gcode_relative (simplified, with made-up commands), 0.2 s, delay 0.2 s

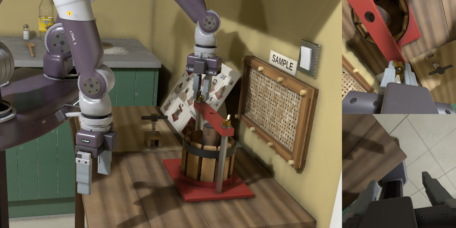R 312 -159 142, 0 0 -100, 0 -100 0, 94. L 450 300 229, 0 0 -100, -99 13 0, 19. Base. Camera 688 -1013 624, -23 92 -33, 96 26 7

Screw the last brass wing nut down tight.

T2 G91 G1 X0.0 Y0.0 Z0.0 A0.0 B0.0 C-0.4 S39.9
